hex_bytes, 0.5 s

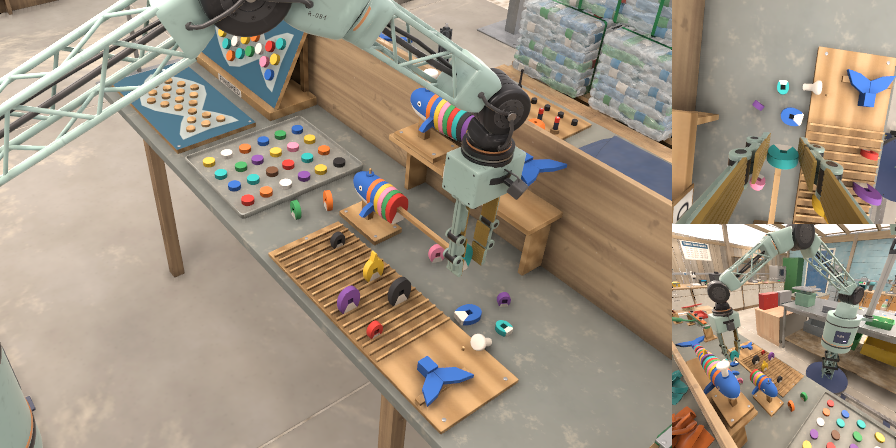R 256 913 1014, -2 100 -1, -81 -3 -58, 48. Base. Camera 1027, 0 63 77, 100 0 0

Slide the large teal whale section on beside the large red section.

7FD7E58218137F47FFC78800800800
